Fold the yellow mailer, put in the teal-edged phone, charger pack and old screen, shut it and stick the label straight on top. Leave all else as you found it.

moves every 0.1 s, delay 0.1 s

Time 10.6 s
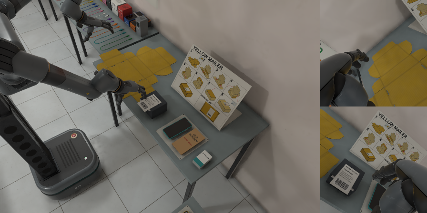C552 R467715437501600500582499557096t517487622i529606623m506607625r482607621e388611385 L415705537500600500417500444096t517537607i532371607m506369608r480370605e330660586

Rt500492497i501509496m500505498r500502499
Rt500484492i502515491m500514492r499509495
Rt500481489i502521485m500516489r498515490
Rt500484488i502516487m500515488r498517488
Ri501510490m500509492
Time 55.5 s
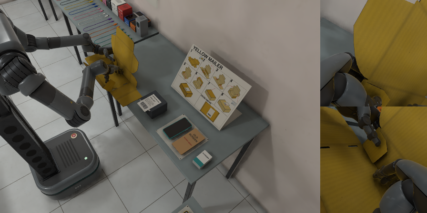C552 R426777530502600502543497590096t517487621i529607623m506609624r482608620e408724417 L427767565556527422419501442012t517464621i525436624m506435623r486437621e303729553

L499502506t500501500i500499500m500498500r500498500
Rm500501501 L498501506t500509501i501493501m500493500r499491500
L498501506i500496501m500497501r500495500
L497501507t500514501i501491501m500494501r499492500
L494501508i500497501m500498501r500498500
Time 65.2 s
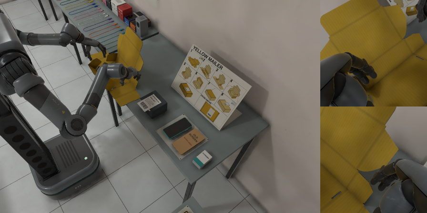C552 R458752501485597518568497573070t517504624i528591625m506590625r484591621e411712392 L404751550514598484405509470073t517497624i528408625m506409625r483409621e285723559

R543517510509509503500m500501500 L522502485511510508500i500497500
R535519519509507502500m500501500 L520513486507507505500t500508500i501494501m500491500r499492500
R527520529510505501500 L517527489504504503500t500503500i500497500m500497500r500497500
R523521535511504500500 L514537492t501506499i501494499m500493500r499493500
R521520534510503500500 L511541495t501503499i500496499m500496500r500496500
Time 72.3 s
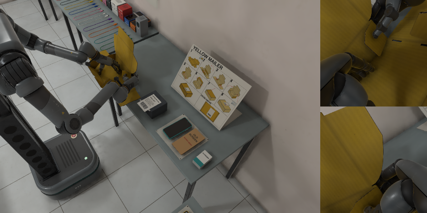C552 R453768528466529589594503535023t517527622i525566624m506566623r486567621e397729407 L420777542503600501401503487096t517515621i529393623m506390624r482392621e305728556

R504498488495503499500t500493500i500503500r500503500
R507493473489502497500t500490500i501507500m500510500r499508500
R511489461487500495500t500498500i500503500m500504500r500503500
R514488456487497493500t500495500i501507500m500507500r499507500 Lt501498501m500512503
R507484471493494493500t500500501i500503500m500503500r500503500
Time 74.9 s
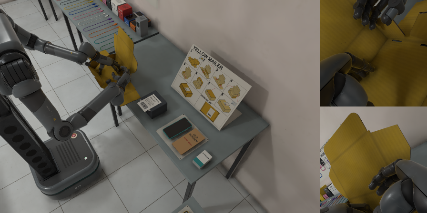C552 R438756521448521583582485555046t517516624i526578625m506578625r485579621e389731401 L419777542504600501401504486096t517513621i529393623m506391624r482392621e305728556

R498515499r500500499 L500470509499506504500t500492503i500501501m500511502r500502500
R500514501498499503500 L500455506499505501500t500497501i500502501m500496499r500505500e502485521
L495457498500501497500t500497500i499508501m500494499r501506500e494490514
L489472492501498489500t500499500i500499500m500499499r501506500e475502498
Rr500502501 L482486487502496482500t500492501i500501500m500505499r501506500
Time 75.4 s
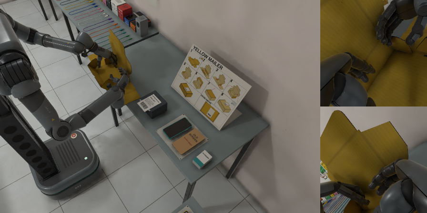C552 R436757520443518580579484559046t517516624i526578625m506578625r485577620e387732403 L417759542506600502400507492085t517504624i528401625m506404625r483401621e301724562

L479492484502496479500t500498500i500504500m500502500
L479493484502496478500t500499499i499508500m500503500r501505500
Rr500502500 L480494484502496478500t500501499i499506499
L481494483503496478500t500498499i500504498m500504500r500505500
L482496484503496478500t500496500i500500499
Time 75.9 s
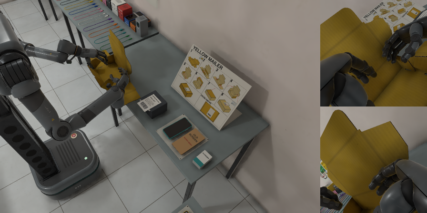C552 R436757520443518580579483559046t517516624i526578625m506578625r485578621e387732403 L407753535541591507410541487077t517501624i528407626m506408625r483407621e279729547

L484503486502496480500t500496500i500502500
L493525493501498489500t500495500m500502500
L502543500501500497500t500499500i500501500m500501500
L505533502t500497500i500501500m500501500
Lt499500500m500499500
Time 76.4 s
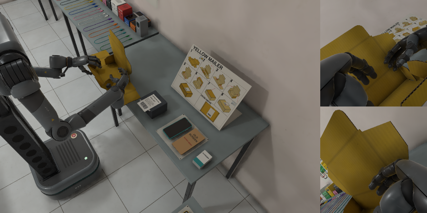C552 R435757520443518580579483559046t517516624i526578625m506578625r485579621e387732403 L401760529563576514425565485068t517495624i527410625m506411625r484411621e267731505

hold
Rr500502501
Lt500501500
hold
hold
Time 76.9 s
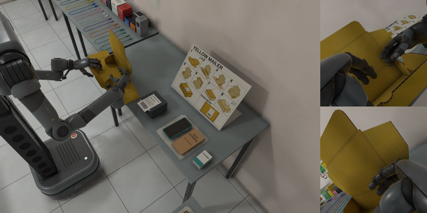C552 R436757520443518580579483559046t517516624i526578625m506578625r485579621e387732403 L401763530563576513425565485068t517495624i527411625m506411625r484411621e269731501

Rr500500499 L503501501
hold
hold
hold
Rt500498500i500502500m500502500r500503501 L510497506498500504500
R501513499t500497500r500504501 L518494512497499507500
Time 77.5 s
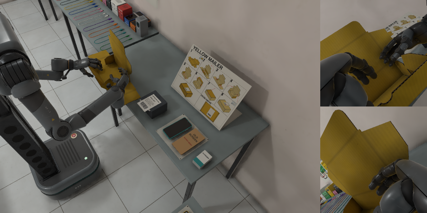C552 R435757519443518580579483559047t517515624i526579625m506579625r485579621e387732403 L403762530562578513424563484068t517495624i527411625m506411625r484411621e269732509

Rt500496500i500503500m500504500r500505501 L520495516498499508500
R501513500m500502500 L519496514498500508500
R500512498t500496500i500504500m500504500r499506500 L519496510499500508500
R500513498498500505500r499506499 L517498508499500508500t500498500
R500513499500500502500m500502500 L511500505t500496500
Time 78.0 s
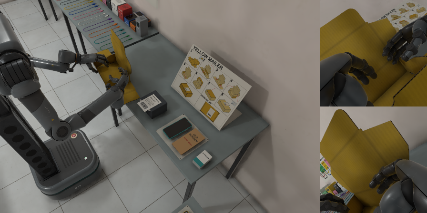C552 R435757520443518580579483559057t517510624i527583625m506584625r484586621e386732403 L412760536549586510416550482071t516498623i527411625m506410625r484411621e279733537

R501514498502500500500
R501513498503500499500r500501500 L502501501t501496500
R501512498503500499500 Lt501496500
R501512498503500498500r500499500
R501511499503500498500 L499501503
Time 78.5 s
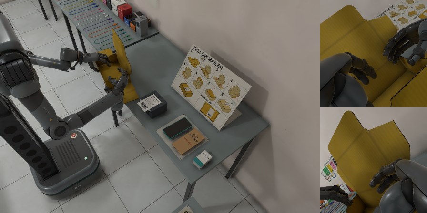C552 R434759519445517582576470557056t519511624i527584625m506584625r484587621e382735407 L412760536549587510415550482068t517495623i527411625m506410625r484411621e280733538

R501510499502500500500r500499500 L485497510e483491509
Rt496496499r500499500 L470494520
Rt495495499r500498500 L466497530t500501501
R501508499498500502500t494494499 L470501537t500502500
Rt493493499 L473502541
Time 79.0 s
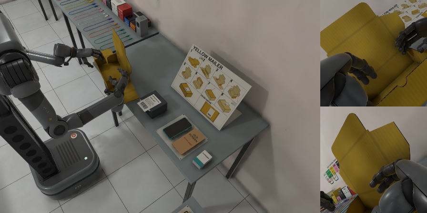C552 R434759519446516582576467556054t521513624i527584625m506584625r484585621e381735409 L400758546549587510415550482067t517494624i527411625m506410625r484411621e269727543

Rt493493499 L473503540499499500500
Rt492492499r500499500 L476507534497496496500
R500509499 L479511529495492493500
Rt491491500 L482515524492489490500
Rr500499501 L483518522491488488500
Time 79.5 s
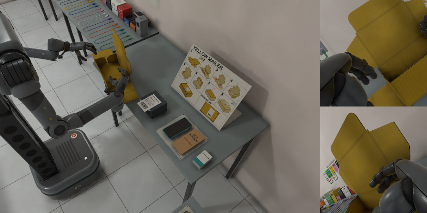C552 R434759519446516582576467557055t519513623i527584625m506584625r484584621e381735408 L386761565555583509421555472068t517495623i527411625m506410625r484411621e256720539

Rt490490499 L483520521490487488500
L483519521490487488500
Rt490490498 L484519522490486488500
Rt490489498 L486520521491487488500
L497523519493490491500
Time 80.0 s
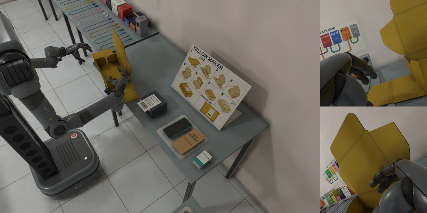C552 R434759519446516582576468557055t518512624i527584625m506584625r484584622e381735408 L376770577571569510446563444068t517495623i527411625m506410625r484411621e261729510

Rt490488498r500500499 L508525518496494495500
Rt490487498 L509517512498497498500
hold
Rt489487498
Rt496496500i500498500m500499500
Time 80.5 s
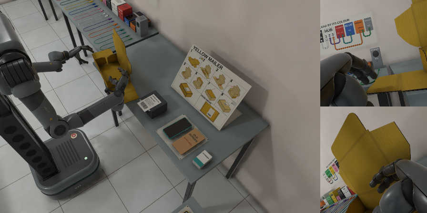C552 R434759519445516582576468557056t518511624i527584625m506584625r484584621e382735408 L378778583576564511456564437068t517495623i527411625m506410625r484411621e272733506

Rt498502500i500496500m500498500
Rt499507500i500494500m500497500
Ri500497500 L500501500
Rt498501500m500500499
Rt498497500i500502500m500501500
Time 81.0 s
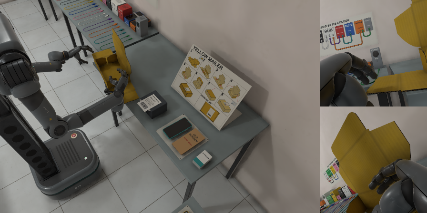C552 R434759519445517582575466557046t519518624i526579625m506581624r484585620e381735408 L377778583576564512456564437068t517495623i527411625m506410625r484411621e272733506

Rt498496500i500503500m500502500 L501500501
Rt498495500
Rt498495500i500502500
Rt498495500 L508501506500501500500
Rt498495500i500501500 L520501515500503500500
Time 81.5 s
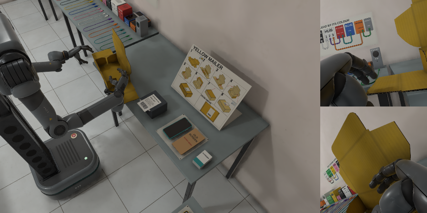C552 R434759519445517582575466557050t520516624i527582625m506583624r484585621e381735409 L378778584576564511455564437068t517495623i527411625m506410625r484411621e272734507

L529501522500505500500
Rt497495499i500501500m500501500 L531501524500505500500
L523492519497504499500
L510477511491502497500
L501469505487500494500
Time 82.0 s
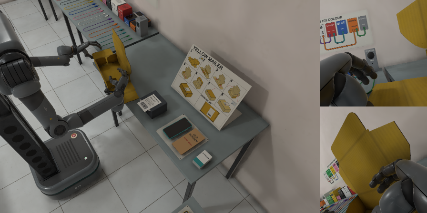C552 R434759519446517582575467557052t520515623i527583625m506584624r484585621e381735408 L390775593578563503452562438069t517496623i527411625m506410625r484411621e278736523

L500469501483499491500
L504470497482501491500
L509472490482504492500
L513476484484508493500
L516481479489511495500t501499501
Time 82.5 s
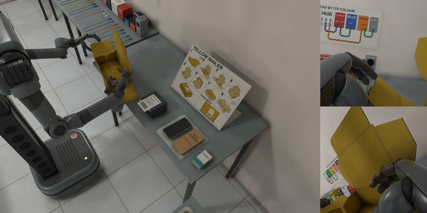C552 R434759519446517582576467556052t521515623i527583625m506584624r484585621e381735408 L393757589586546479456545422069t516496623i527411625m506410625r484411621e268729535

L519488476494514497500
L520496474499517500500
L518502475505517501500e509489531
L516507477510516501500e512492524
L512506482514513501500t502502500e511494518
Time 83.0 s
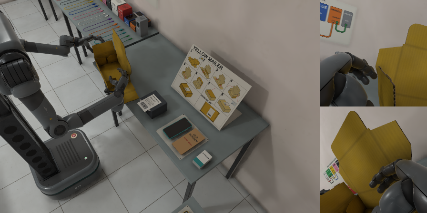C552 R434759519445517582575467557052t520515623i527583625m506584624r484585621e381735408 L401754576578546457438546437067t516494624i527411625m506410625r484411621e270724549

L506503492518509501500e505496510
L502504498521506501500
L501500500521504499500t499502500i500499500
L500499499520504499500t499497500i500501500m500501500
L500500499520505499500t499492500i500504500m500503500
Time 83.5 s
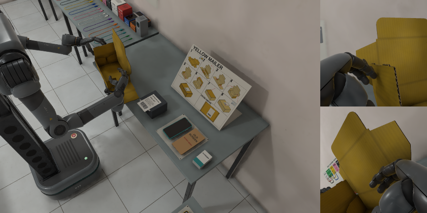C552 R434759519445517582575467557053t520515623i527583625m506584624r484585621e381735408 L403755572572561466430563466070t518496624i527410625m506410625r484411621e272722554

L501501499521505499500t500490500i500505500
L501501499521505500500t500492500i500505500m500503500
L500501499520505500500t500506500i500498500m500498500
L500501499520505499500i500496500
L503501498515509499500t500508499i500495499
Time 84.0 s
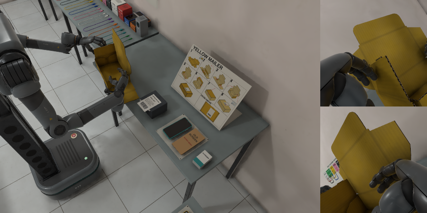C552 R434759519445517582575467557053t520515623i527583625m506584624r484585621e381735408 L402756572570570488430571503064t517492624i527412625m506412625r484411621e271721555

L508502495507515500500
L512502494501520500500
L512502494499521500500
L511503495501521500500
L512504494504521498500
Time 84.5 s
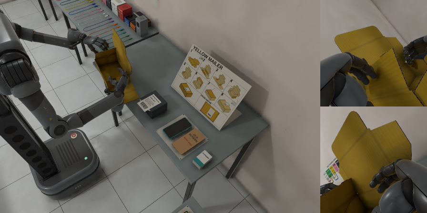C552 R434759519446517582575467557053t521514623i527583625m506584624r484585621e381735408 L407756569565570471436571529068t517496623i527411624m506411625r484411621e280717565

L513505494506520496500
L513507493507519496500i500499501
L513507494508518497500t500499500m500501500r500501500
L513506495510517499500i500500501
L512505495513514501500t500497500i500501500r500502500
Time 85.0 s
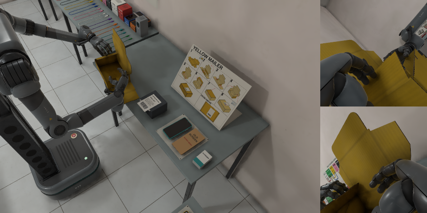C552 R434759519446517582575467557053t521514623i527583625m506584624r484585621e381735408 L413759565555572458459568561068t517495623i528410625m506412625r484411621e303713573

L511505495516512504500t500493501i500504500m500501500
L510505496518510506500t500490500i500505500m500502500r500503500
L509505497519507506500t500489500i500506500m500503500
L508506497520504506500t500493500m500503500r500503500
L506507498521501505500t500505500i500503500
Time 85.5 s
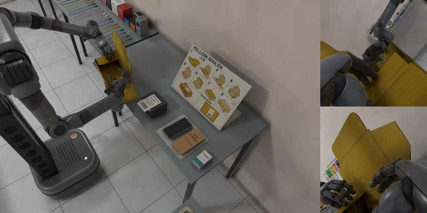C552 R434759519446517582575467557053t521514623i527583625m506584624r484585621e381735408 L417762563542588476466539585054t517485624i527414625m506414625r484415621e311704579

L504509498520499504500t500503500i500504500m500504500r500504500
L502510498519498503500t500499500i500501500m500501500r500504500
L501510500517498502500t500492500i500502500m500501500
L499511502515499500500t500493499i500502500
L498511502512499498500t500494499i500504500m500501500r500502500
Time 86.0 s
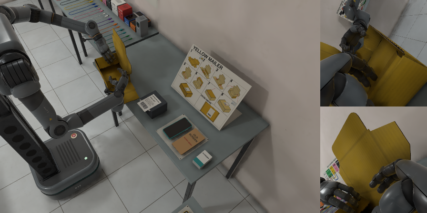C552 R434759519446517582575467557053t521514623i527583625m506584624r484585621e381735408 L417766564538592506462509592050t517483624i527416625m506417625r484419621e311698582

L499509502509499497500t500496500i500504500m500503500r500503500
L499507503506499497500t500497500i500504500r500504500
L500505505505499497500t500497500i500504500m500503500
L500504505504499497500t500497500i500504500m500503500r500503500
L500504505504499496500t500497500i500504500r500503500
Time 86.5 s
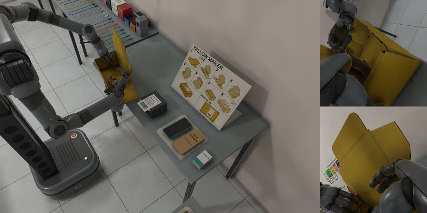C552 R434759519446517582575467557053t521514623i527583625m506584624r484585621e381735408 L416770566543588520460498592041t517477623i527419625m506420625r485423621e308696583

L500503505504500494500t500497500i500505500m500503500r500503500
L501502505504500493500t500497499m500503499r500503500
L500502505503500495500t500497499i500505499
Lt500497499i500506499m500502499r500502500
Lt500497499m500502500
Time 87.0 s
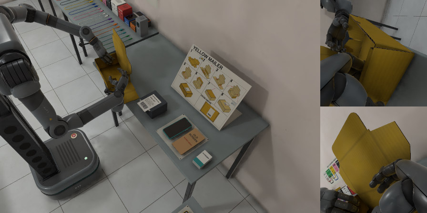C552 R434759519446517582575467557053t521514623i527583625m506584624r484585621e381735408 L416770568551582526460496591032t517472622i526422624m506424624r485428621e304698583

Lt500497500i500506500
Lt500496500i500506500
Lt500496500i499507500m500502500r500501500
Lt500496499i499507499m500503500r500502500
Lt500497499i499507499m500503500r500503500
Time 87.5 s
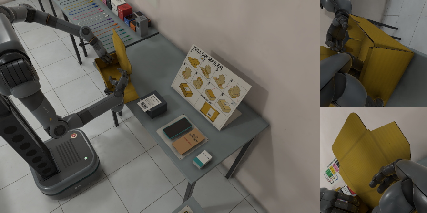C552 R434759519446517582575467557053t521514623i527583625m506584624r484585621e381735408 L416770568551582526460496591025t518467622i526425625m506427624r485429621e304698583

Lt500497499i499507499m500503500r500503500
Lt500498500
Lr500502500
Lt500498500i500506499m500501500
Lm500502500r500502500
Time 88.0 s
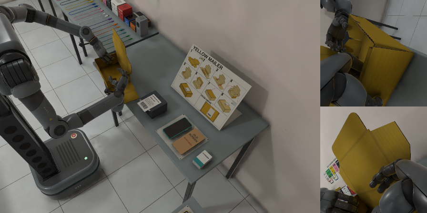C552 R434759519446517582575467557053t521514623i527583625m506584624r484585621e381735408 L416771568551582526460496591019t518464621i526428624m506430624r486433621e304698583

L502501501501500498500t501494498i499508498m500503499
R501506499 L504503502504500494500t501488496i499511498m500504499
R501505499 L506505503506501490500t501488496
L506505503507502488500t501489496i499509498m500503499r500501500
L505506503507501489500t502488495i499510497m500503499
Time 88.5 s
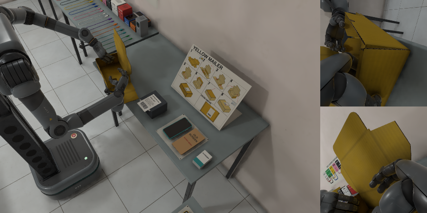C552 R434759519446517582576467557053t520514623i527583625m506584624r484585621e381735408 L418771569562572531460494591011t517460621i525433624m506434623r486434621e300703580

L503505502504500494500t502486495i499511497m500505499r500502500
L502504501t503485494i499511497
Lt503486494i499510498m500504499
Lt503485494i499510498m500505499r500502500
Lt503484493
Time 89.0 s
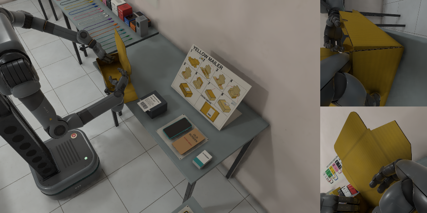C552 R434759519445516582576468557053t520514623i527583625m506584624r484585621e381735408 L418771570565568534459493591005t517458620i525436623m506437623r486437621e298706578

Lt504482492i499511496m500506498r500502500
Li499512496m500506498r500502500
Lr500503499
Lt504481492r500504499
hold
L502504500t504483493i499510497r500502499
R500507500 L502506501501500501500t504486494i499509498m500505498
R500508500 L501509502t504487495i499508498m500504499
R501508500 L500512503501500501500t503488495
L500513503501500502500i500507498r500501500
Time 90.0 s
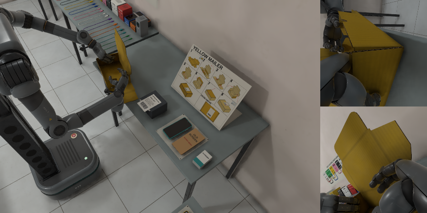C552 R434759519446516582576467557053t520515623i527583625m506584624r484586620e381735408 L418772570566567535460492591005t517458621i525437624m506437623r486438620e298706578

L500512504501500502500t503489496
Lt504489496
L500511503t502489496i499508498m500503499
Lt502489496r500502500
L500511503501500501500
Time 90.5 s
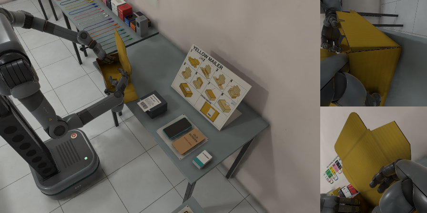C552 R434759518446516582576467557053t520515623i527583625m506584624r484585620e381735408 L418772570565567535460491591005t516458621i525437624m506437623r486438621e299706578

L500511503503500502500
L500511503505500503500r500502499
R501508501 L500512503505500503500
L500512503505500503500
L500512503505500503500
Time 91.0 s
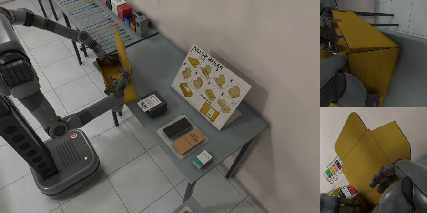C552 R434759518446516582576467557053t520515623i527583625m506584624r484585620e381735408 L419773570563567539460485590005t516459621i525436624m506438623r486440620e302701581

L500511504505500503500
L499511504
hold
hold
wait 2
L499510504500501500500
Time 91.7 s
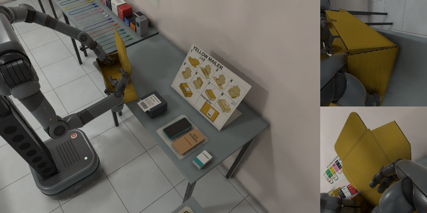C552 R434759518446516582576467557053t520515623i527583625m506584624r484585620e381735408 L419773570561567542460480590005t516459621i525436624m506438623r486440620e304698583

L499508503497500499500
L500506503494500498500t502493498i500506499m500501500
L500504503492500496500t500498500i500501500
L500503502492500495500t500500499i500499500m500499500r500499500
L501501502492501495500t500500499i500498500m500498500r500499500
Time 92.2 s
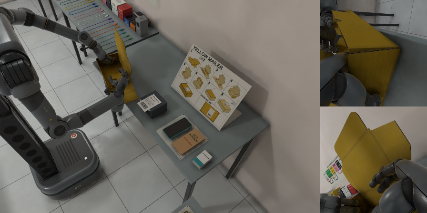C552 R434759519446516582576467557053t520514623i527583625m506584624r484585620e381735408 L419773570563568537459489591006t516460622i525437624m506438623r486440620e300704580

L501500502493501495500t500501499i500497500m500498500r500498500
Lt500501500i500496500m500497500r500497500
L500502502498501498500t500508501i500495500m500495500r500495500
L500502502t501512502m500496501r499494500
Li500499500
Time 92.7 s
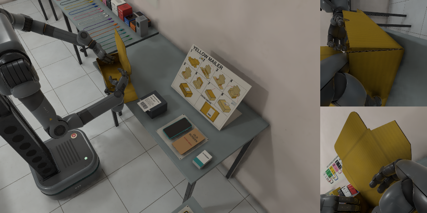C552 R434759519446516582576467557053t520514623i527583625m506584624r484585621e381735408 L419772570567568531459500591018t516466622i526431624m506433623r486435620e297710575

Lr500497501
Lt500496500i500502500m500503500r500503501
Li500503500m500504500
Lm500504500r500505500
Lt500497500i500503500m500504500r501506500
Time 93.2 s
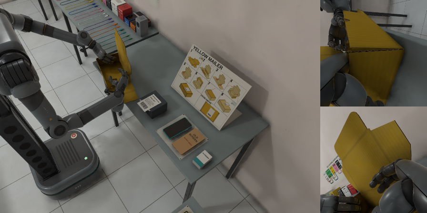C552 R434759519446516582576467557053t520514623i527583625m506584624r484585621e381735408 L419772570567567531459500591020t517470623i525433624m506434624r486434621e297710575

Lt500497500i500503500m500504500r500506500
Li500503500m500504500r501506500
Lt500497500i500503500m500505500r500500499
L500502502500501500500t500497500i500503500m500499500r500500499
Lt500497501i500503501
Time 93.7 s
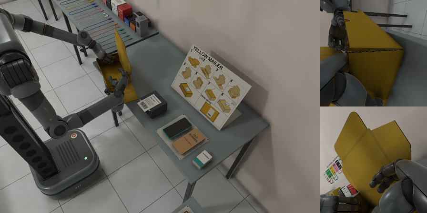C552 R434759519446516582576467557053t520514623i527583625m506584624r484585621e381735408 L419772569567567530459500591012t517466623i525437624m506439625r486439622e297710575

Lt500497500i500503500
Lt500496500i500499500
Lt500495500
Lt500499500i500502500
Lt501496498i500505499m500502499
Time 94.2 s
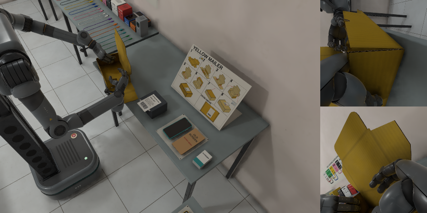C552 R434759519446516582576467557053t520514623i527583625m506584624r484585621e381735408 L419772570567567530459500591009t517462624i525437625m506437625r486438621e297710575

hold
Lt501495498i500505499
hold
hold
R501500500499504502500 Lt501493498m500502500r500502499
R501492501499508502500e492499489 Lt501488496i499507497m500504499
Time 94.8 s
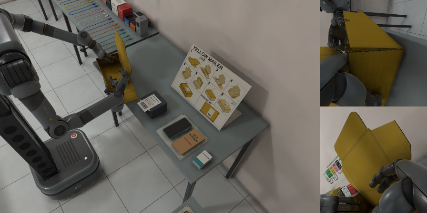C552 R434759519446517583576467556053t520514623i527583625m506584624r484585621e380735407 L419772570567568530459500591007t517462623i525439625m506438624r486438621e297710575

R502485502499509501500 Lt502483494i499510497m500505499r500502499
R503483500500507501500t499498500i500501500 L499502500t502482494i499510497
R510489487500500501500 L495502497499499499500
R519496473500493500500 L490502493499497499500m500504498
R524499467500489500500 L488503491499495499500t503483493
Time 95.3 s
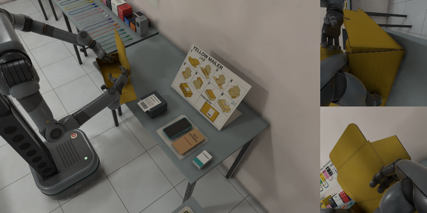C552 R437753517454517587581469549057t517510623i527584625m506584624r484584621e379734402 L418772570567568530458501591005t516461623i525440625m506439624r486439621e296710575

R523499468499490500500t500502500i500497500m500498500r500498500 L488503490499495499500t503485494i499508497
R515503479492498498500t500505500i500498500m500499500 L487503490498496499500t502488496i500506498m500502499
R505509493485506495500t500509500i500496500m500498500r500496500 L488503491498497499500t502490496i500505498r500501500
R500511499481510493500t501514499i499493499m500496499e506483469 L491504494499498499500t502491497
R500510500481510493500t500500501i500498500m500498500e513477467 L496506497
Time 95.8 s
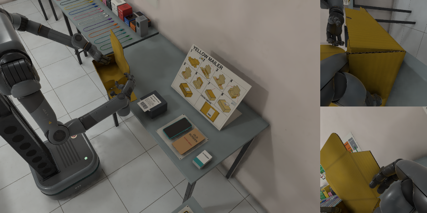C552 R446755504451532581578474558049t517516623i527581625m506582624r484581621e387727392 L412773565565568535450503587005t516461623i525440625m506439624r486438621e289708575

R501508499485508494500t500499500i500497500m500496500r500496500e516477474
R501507500489507495500t500499500m500500501e520476480 Lt503489496r500502499
R501506500491506496500t500507499i500496500m500499500e516481487
R499504502491505496500t500502500m500496500r500497500
R498505503488506495500m500495500 Lt503488496i500506498
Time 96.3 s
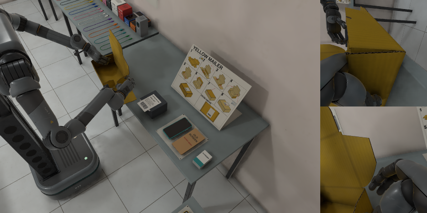C552 R447760504465555576583479553041t517520623i526576625m506579625r485577621e395717383 L411773565565568535450504586005t516461623i525441624m506439624r486438621e288708575

R500508503485508494500m500501500r500496500 Lt503487495m500503499
R500512505485509494500t500505500i500496500m500501500
R496514510486509495500t500501500i500498500m500496500
R490513518491506497500t500504500i500497500m500496500 Lt504486495i499507498
R484511526t500498500i500501500m500499500 Lt504485495
